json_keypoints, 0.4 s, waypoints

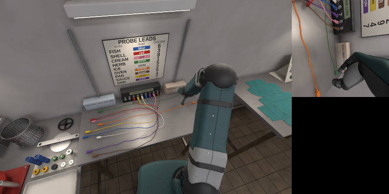R 656 -153 964, 21 -56 -80, 86 50 -13, 14, tips 16 27 124, 15 67 125, 7 44 74. Base. Head 0 48. Camera 19 172 1661, 67 -1 -74, -1 -100 0
{"arm": {"points": [630.8, -85.8, 1060.3, 641.1, -161.7, 966.4, 669.9, -145.1, 962.1], "thumb": [15.6, 26.9, 124.5], "index": [14.8, 67.1, 125.3], "middle": [6.5, 43.7, 73.8]}, "base": [0.0, 0.0, 0.000], "head": [-0.009, 0.839]}

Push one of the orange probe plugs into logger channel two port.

{"arm": {"points": [645.5, -188.9, 1016.8, 645.7, -257.8, 917.1, 678.3, -248.9, 916.7], "thumb": [16.0, 26.8, 124.8], "index": [15.0, 67.0, 125.6], "middle": [6.5, 43.8, 74.0]}, "head": [-0.009, 0.837]}
